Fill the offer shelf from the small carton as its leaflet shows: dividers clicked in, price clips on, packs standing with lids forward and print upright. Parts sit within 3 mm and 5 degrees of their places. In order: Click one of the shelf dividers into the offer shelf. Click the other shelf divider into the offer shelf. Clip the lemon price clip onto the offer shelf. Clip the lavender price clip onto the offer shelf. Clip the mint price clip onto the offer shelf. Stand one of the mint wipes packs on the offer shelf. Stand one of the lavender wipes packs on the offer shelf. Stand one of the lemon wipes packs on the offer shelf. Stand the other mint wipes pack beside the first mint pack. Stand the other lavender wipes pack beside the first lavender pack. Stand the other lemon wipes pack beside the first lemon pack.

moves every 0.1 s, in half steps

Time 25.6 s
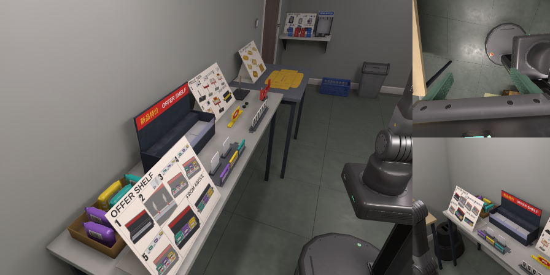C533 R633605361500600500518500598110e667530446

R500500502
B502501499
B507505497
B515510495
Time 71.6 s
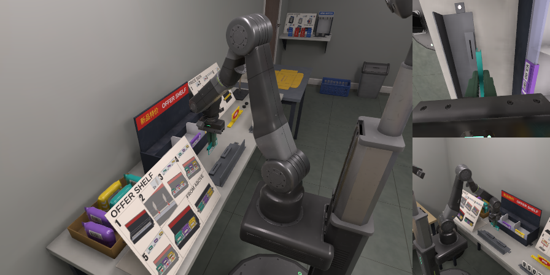C533 R495667488501600501410500543008e526538437

R407494439
R408494441
R407496450
R415502473
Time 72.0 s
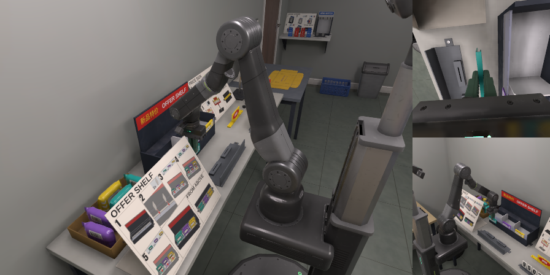C533 R475666476501600501410500543008e518539431

R426508499
R448508511
R470506511
R487502505
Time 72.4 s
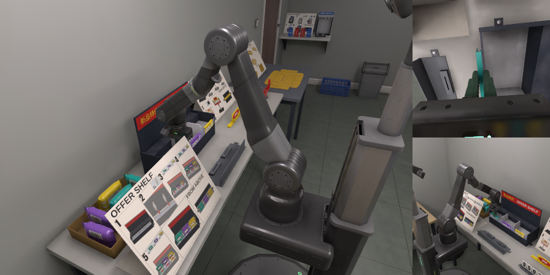C533 R463668477501600500410500543008e510543433

hold
hold
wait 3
R500498500
R501498502498500501500
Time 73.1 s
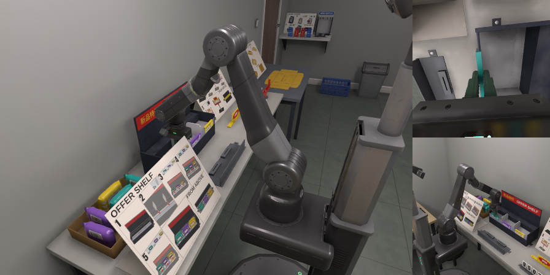C533 R462668477500600501410500543008e510543433

R501502502
R502508499
R501510497
R501510497
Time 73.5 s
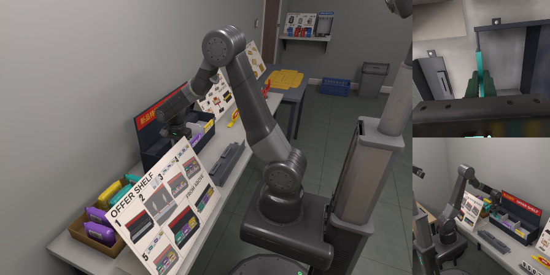C533 R462670478500600500410500543008e509544434

R502510499
R502510499
R502510499
R502508499500500500518
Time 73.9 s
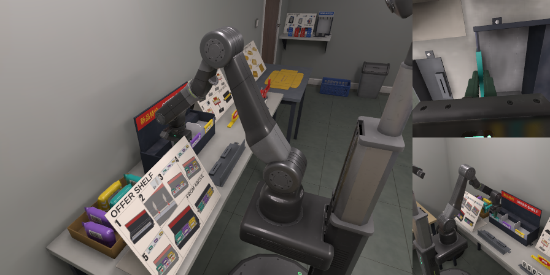C533 R462672478500600500410500543008e507545435

R502504499
hold
hold
hold
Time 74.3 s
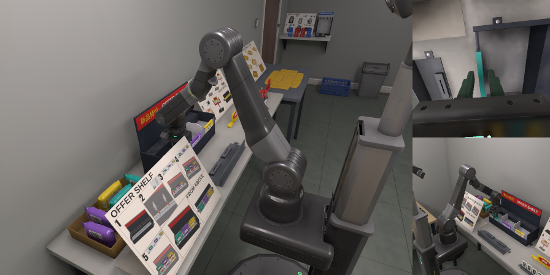C533 R462673478500600500410500543026e507545435

hold
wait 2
R501478497503500501500
R501456497
R501436497
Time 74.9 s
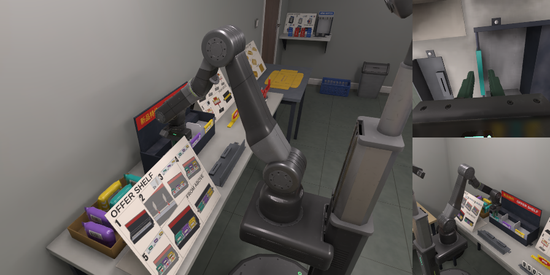C533 R462668478500600501410499543026e510543433

R496424495
R477418481
R456422468
R441434458
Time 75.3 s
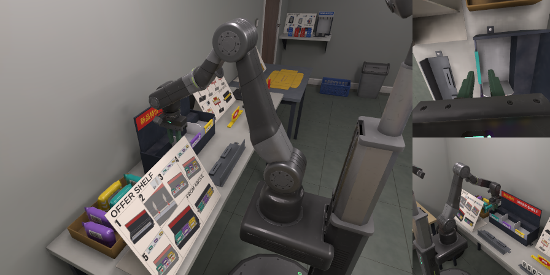C533 R456651474499600501410499543026e516539427

R432444452
R429450450
R429452450
R426458448498498501500
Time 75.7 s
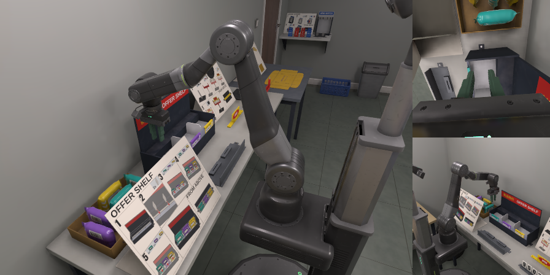C533 R443641465500600501410499543026e513540422

R423466446498498501540
R422476444500500500540
R425484445500500500540
R434492452498500501540
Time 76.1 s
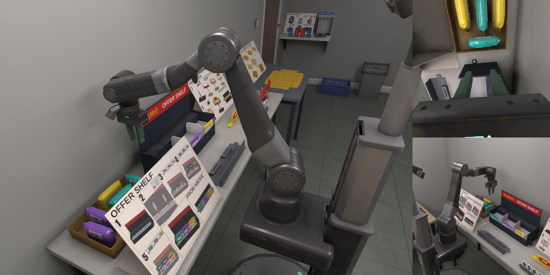C533 R424635451500600501410500543045e504544418

R447496461499500503540
R463498474501500502540
R478498483500500500540
R490500491498500501540
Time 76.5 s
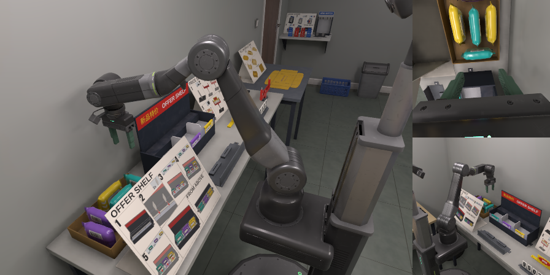C533 R415634445500600501410500543066e498547416

R499498498499500503540
R505498502500500500521
hold
hold
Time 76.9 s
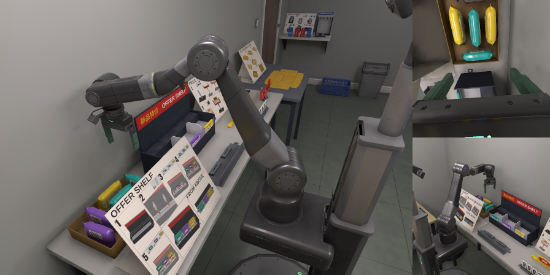C533 R414634445500600500410500543110e498547416

R502500499
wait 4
R503498501
R503498503
hold
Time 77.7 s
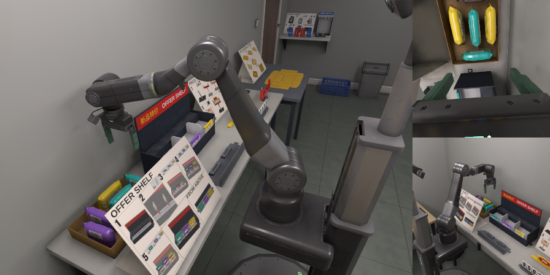C533 R414634445500600500410500543110e498547416

hold
hold
R499514481501500502460
R493530462501500502460
R487548443500500500460
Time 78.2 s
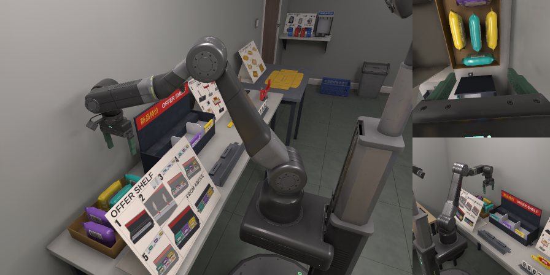C533 R413639440499600501410499543088e497548415

R483560433498500501460
R484572435498500501465
R488576444
R492572460
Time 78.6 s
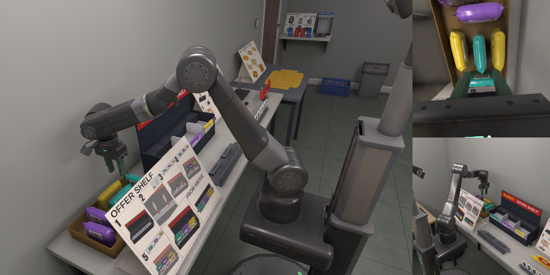C533 R409655426500600500410500543043e490552409

R494562476
R500546489
R501528497
R503512501
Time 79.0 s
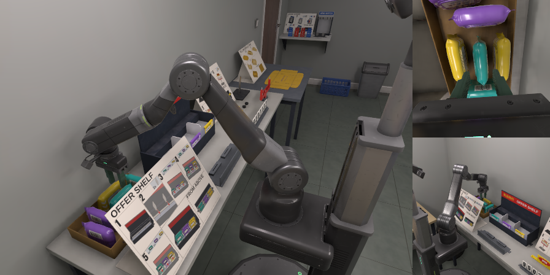C533 R408664424500600500410500543043e486556408

hold
hold
hold
R503518501
R505538502502500499500
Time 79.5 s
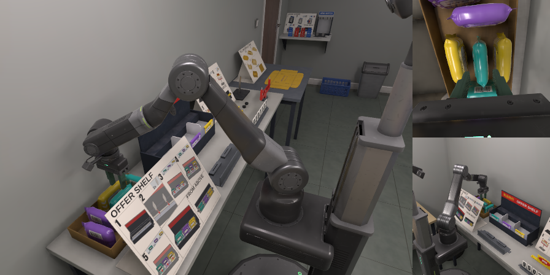C533 R409667424500600500410500543043e485557408

R505552502
R503554501500500500500
R503548501
R503538501
